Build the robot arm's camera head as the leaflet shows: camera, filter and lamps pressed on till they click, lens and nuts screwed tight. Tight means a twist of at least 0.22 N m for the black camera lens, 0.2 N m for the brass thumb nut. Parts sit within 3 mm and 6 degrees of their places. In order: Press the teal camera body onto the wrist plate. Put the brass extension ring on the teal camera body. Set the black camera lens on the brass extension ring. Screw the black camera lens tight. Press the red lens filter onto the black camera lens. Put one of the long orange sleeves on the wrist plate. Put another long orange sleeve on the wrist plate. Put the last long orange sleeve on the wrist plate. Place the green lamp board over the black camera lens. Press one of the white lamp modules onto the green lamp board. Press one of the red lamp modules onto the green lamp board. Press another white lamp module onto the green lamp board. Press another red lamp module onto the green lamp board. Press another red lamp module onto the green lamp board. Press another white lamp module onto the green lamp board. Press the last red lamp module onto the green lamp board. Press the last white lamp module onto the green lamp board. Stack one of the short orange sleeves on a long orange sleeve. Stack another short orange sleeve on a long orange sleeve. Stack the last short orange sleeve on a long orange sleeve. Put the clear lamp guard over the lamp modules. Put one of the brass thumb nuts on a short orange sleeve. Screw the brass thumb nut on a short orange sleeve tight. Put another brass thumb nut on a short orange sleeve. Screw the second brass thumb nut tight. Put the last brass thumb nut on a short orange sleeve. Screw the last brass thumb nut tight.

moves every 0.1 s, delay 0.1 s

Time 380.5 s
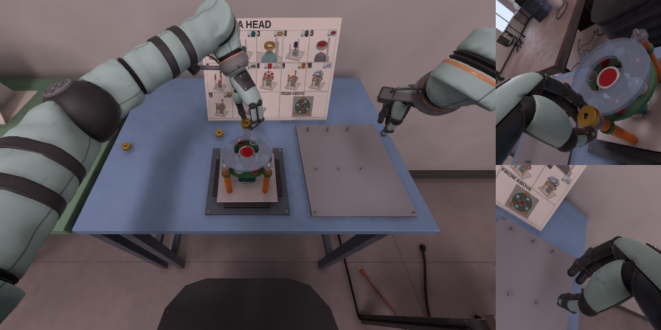C555 R572580329500600500534500594023t513522605i520557605m505557605e621516262 L500592344501600499437501577016t511475604i520443605m505449605e439555307 E500548

L497498496501509501500t503491498i499510497
Li499507498m500506498
Lt504489497
hold
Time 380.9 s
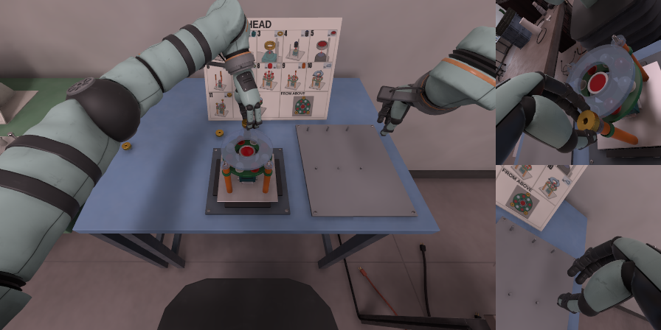C555 R571580329500600500534500594023t513522605i520557605m505557605e621516262 L500592344501600500449500586018t510478604i520446605m505448605e448554308 E500548

hold
L496497497499509501500
L497497497499516501500e536508493
L498499498500511500500
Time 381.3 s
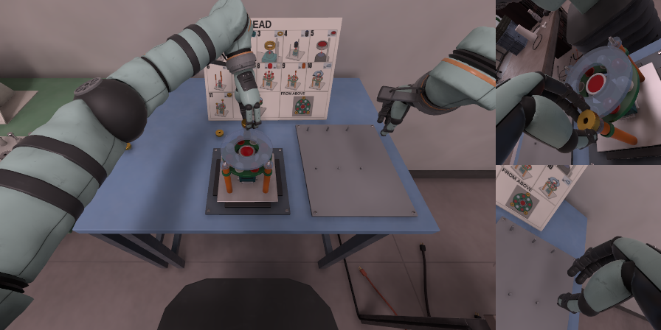C555 R572580329500600500534500594023t513522605i520557605m505557605e621516262 L500592344500600499457501590018t512478604i520446605m505448605e450554307 E500548

Le514505496
L496499497
hold
hold
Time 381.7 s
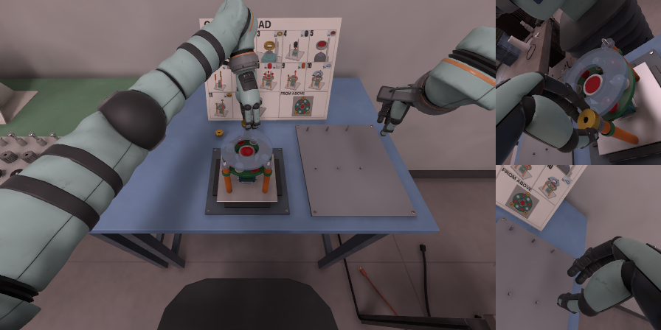C555 R571580329500600500534500594023t513522605i520557605m505557605e621516262 L500593345501600500463501593018t513478604i520445605m505449605e457558306 E500548

hold
Lt501491498i499507498m501503499
Lt500496499i500503499m500501499
Lt500501500i500499500m500499500
Lt500501500
Lt500502500i500498500m500498500
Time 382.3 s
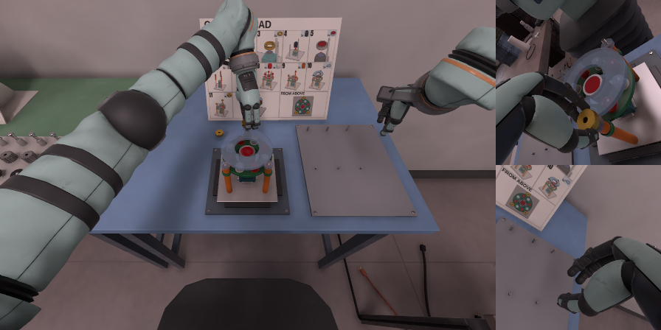C555 R571580329500600500534500594023t513522605i520557605m505557605e621516262 L500593345501600500463501593020t512479604i520444605m504447605e457558306 E500548

Lt500502500i500498500m500499500
Lt500505500i500496500m500497499
Lt500507500i500493500m500489499
Lt500505500m501488499
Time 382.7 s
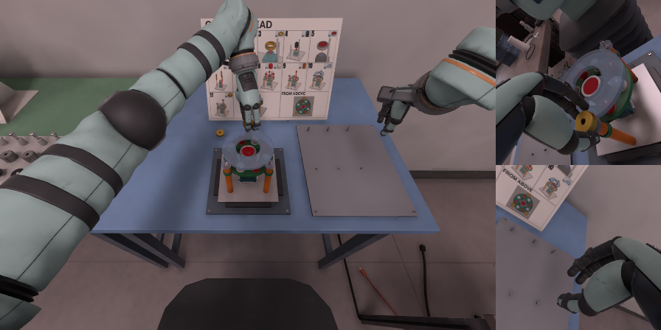C555 R572580329500600500534500594023t513522605i520557605m505557605e622516263 L500593345500600500463501593027t512482604i520441605m504443605e458558306 E500548

Lm501493500
Lm501499500
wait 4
L499498498
hold
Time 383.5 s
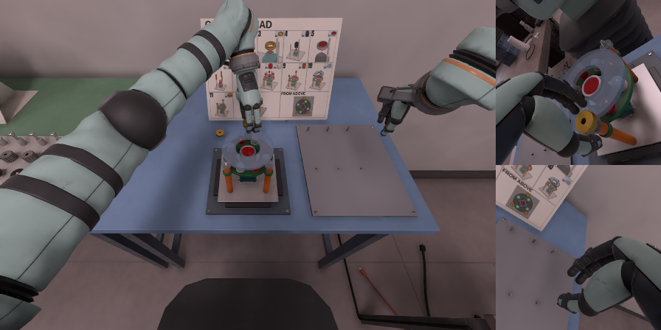C555 R572580329500600500534500594023t513522605i520557605m505557605e622516262 L500593345500600499463501593038t512486604i520436605m505435605e458558306 E500548

hold
L498498498500478500500e475515502
L498499498501457501500
L497500499501450500500e451535496
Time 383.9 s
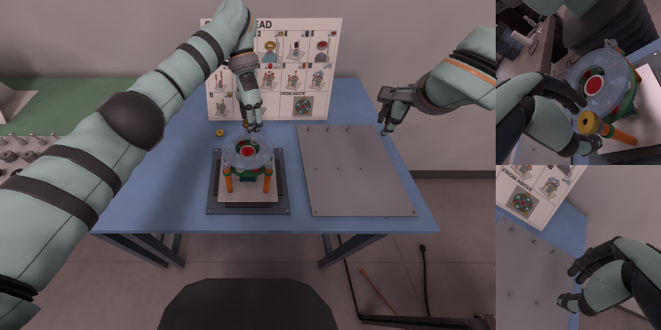C555 R572580329500600500534500594023t513522605i520557605m505557605e621516262 L500592344499600499451500587038t512486604i520436605m505435605e453560307 E500548

L497499499500448499500
L499498499500448498500
L500498498500449499500
L500498498500449499500e473519488
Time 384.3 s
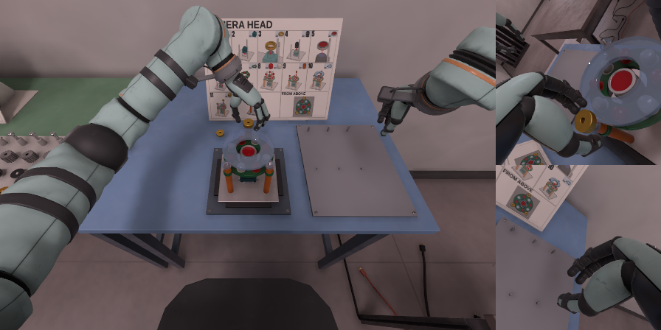C555 R572580329500600500534500594023t513522605i520557605m505557605e622516262 L500593345499600500404499528038t512486604i520436605m506435605e434574304 E500548

L499499499501449499500
L499499499501449499500e484506494
L499498498500449499500
L499498498500449499500e500495502
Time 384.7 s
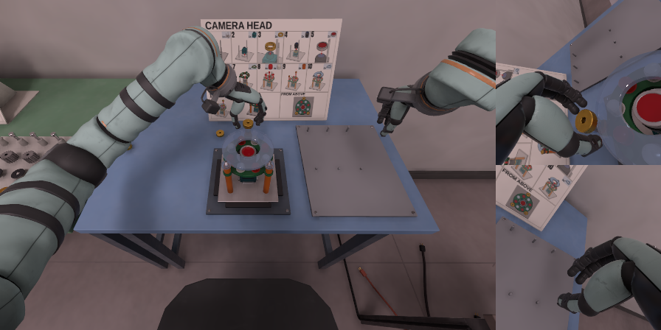C555 R572580329500600500534500594023t513522605i520557605m505557605e622516263 L500593345499600500412499453038t512486604i520436605m506435605e424579300 E500548

L500498499500449499500
L500498499500449500500
L500499499500449500500
L500498499500449500500
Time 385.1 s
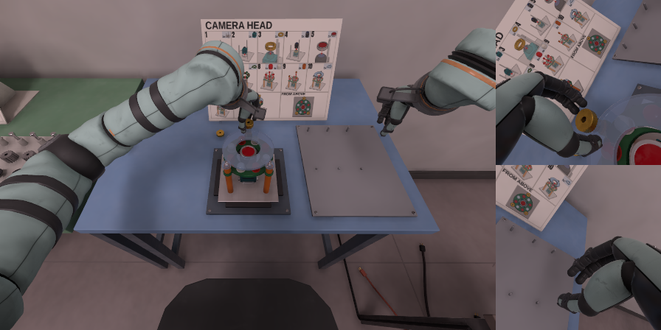C555 R572580329500600500534500594023t513522605i520557605m505557605e622516263 L500593345500600499471499404038t512486604i520436605m506435605e426574302 E500548

L499498499500452501500
L499497499500470501500
L499497499500490501500e507486503
hold
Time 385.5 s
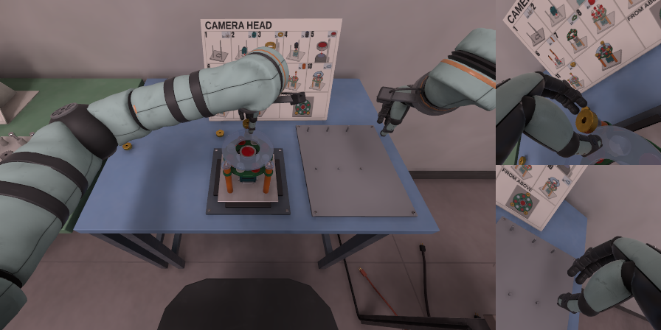C555 R572580329500600500534500594023t513522605i520557605m505557605e621516263 L500593345501600500534500406038t512486604i520436605m506435605e436563307 E500548

hold
L499500499
L500501499
hold
